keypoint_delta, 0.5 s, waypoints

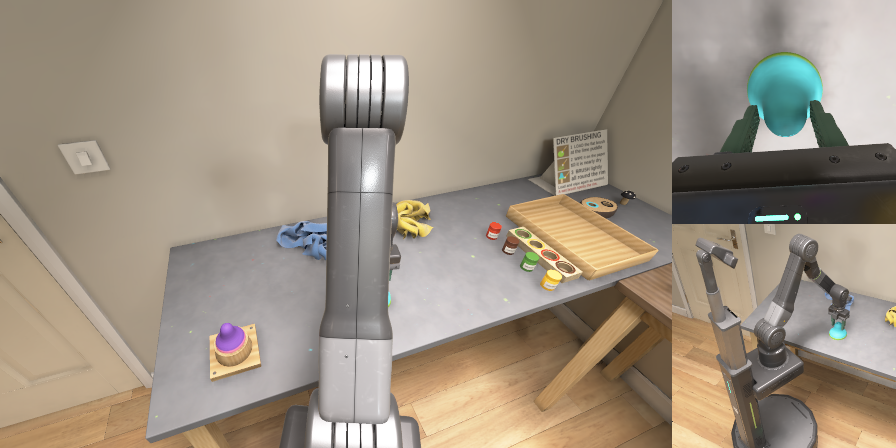R 105 649 562, 0 100 0, 99 0 11, 54. Base. Camera 715, 0 62 79, 100 0 0

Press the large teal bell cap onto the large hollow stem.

R493481496517500504482500500 B501500500
